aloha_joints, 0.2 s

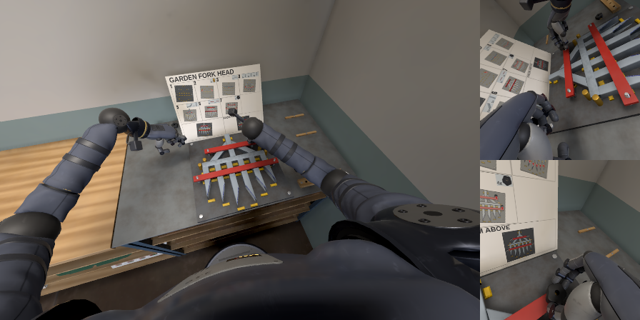R joints 33 26 -43 100 3 -97 96, 585 -198 919, 21 15 -97, 58 -81 0, 27, tips 15 25 125, 25 68 126, 6 67 125, -10 43 56, -22 42 51. L joints 49 35 -48 86 78 -71 -37, 572 139 962, -1 0 -100, -34 94 0, 20, tips 16 -22 106, 17 -71 108, 6 -43 74, -10 -40 66, -21 -39 59. Torso joints 778. Base. Head -14 56. Camera 120 -18 1477, 54 -14 -83, -25 -97 0
[0.861, 0.619, -0.831, 1.501, 1.363, -1.240, -0.644, 0.21, 0.016, -0.022, 0.106, 0.017, -0.071, 0.108, 0.006, -0.043, 0.074, -0.010, -0.040, 0.066, -0.021, -0.039, 0.059, 0.580, 0.449, -0.754, 1.742, 0.044, -1.686, 1.681, 0.28, 0.015, 0.025, 0.125, 0.025, 0.068, 0.126, 0.006, 0.067, 0.125, -0.010, 0.043, 0.056, -0.022, 0.042, 0.051, 0.778, 0.000, 0.000, 0.000, -0.252, 0.978]

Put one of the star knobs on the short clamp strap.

[0.860, 0.620, -0.831, 1.502, 1.363, -1.240, -0.644, 0.22, 0.016, -0.022, 0.106, 0.017, -0.071, 0.108, 0.006, -0.044, 0.074, -0.010, -0.040, 0.066, -0.021, -0.039, 0.060, 0.586, 0.451, -0.747, 1.757, 0.049, -1.703, 1.675, 0.32, 0.015, 0.023, 0.125, 0.025, 0.070, 0.126, 0.006, 0.070, 0.125, -0.010, 0.043, 0.056, -0.021, 0.042, 0.051, 0.778, 0.000, 0.000, 0.000, -0.252, 0.978]
